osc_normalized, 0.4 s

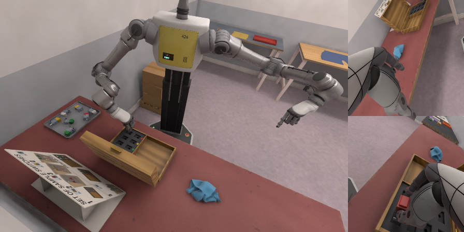R 457 -189 100, -16 4 -99, 23 97 0, 15, tips 15 27 134, 16 70 136, 7 47 78, -11 44 69. L 347 675 274, 8 5 -100, -52 86 0, 73, tips 9 10 133, 17 -111 135, 6 -47 80, -11 -43 71. Base. Camera 1032 136 847, -70 -7 -71, -20 97 10

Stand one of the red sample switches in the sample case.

[0.029, -0.010, -0.109, 0.000, 0.000, 0.000, 0.77, 0.000, 0.000, 0.000, 0.000, 0.000, 0.000, 0.000, 0.000, 0.000, 0.000, 0.000, 0.000, 0.000, 0.000, 0.000, 0.000, 0.000, 0.000, -0.41, 0.000, 0.000, 0.000, 0.000, 0.000, 0.000, 0.000, 0.000, 0.000, 0.000, 0.000, 0.000, 0.000, 0.000, 0.000]
